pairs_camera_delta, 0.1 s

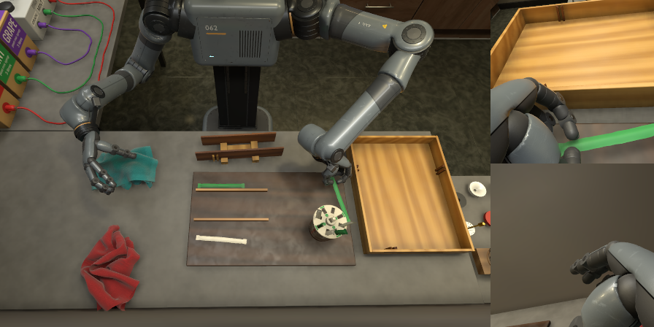R -347 18 817, 80 53 29, -23 71 -67, 96, tips 17 -13 122, 29 106 123, 6 107 125, -18 107 121. L 295 65 963, 0 78 63, -91 26 -32, 1, tips 17 -32 108, 25 -56 109, 6 -44 68, -13 -42 61. Base. Camera 945, 2 -41 -91

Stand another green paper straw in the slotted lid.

L: position x=-4 y=+1 z=-27 rotation rx=-0.5 ry=-8.9 rz=-2.5 grip=-1 thumb thumb_x=+0 thumb_y=-3 thumb_z=-1 index index_x=+0 index_y=+3 index_z=-2 middle middle_x=+0 middle_y=+0 middle_z=+0 ring ring_x=+0 ring_y=+0 ring_z=+0 | base forward=+0 left=+0 turn_left=+0.0
